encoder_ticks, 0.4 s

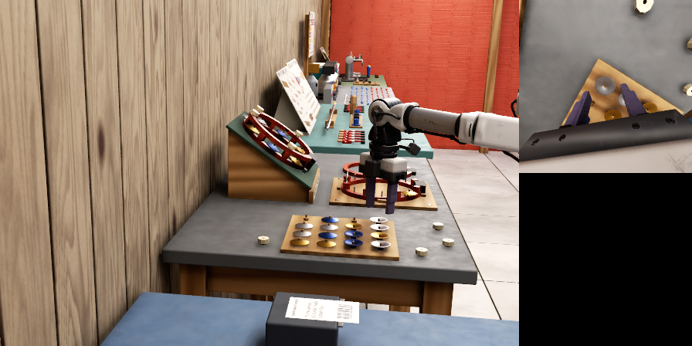R joints -78 97 84 122 81 91 95, 634 114 58, 1 0 -100, -65 76 -1, 54. Torso joints 560. Base. Camera 798 1612 490, 8 -97 -23, -100 -9 1
1163,3151,3005,3433,2974,3081,3125,54,560,0,0,2048

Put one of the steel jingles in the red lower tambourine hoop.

1165,3144,3020,3437,2989,3071,3121,54,560,0,0,2048
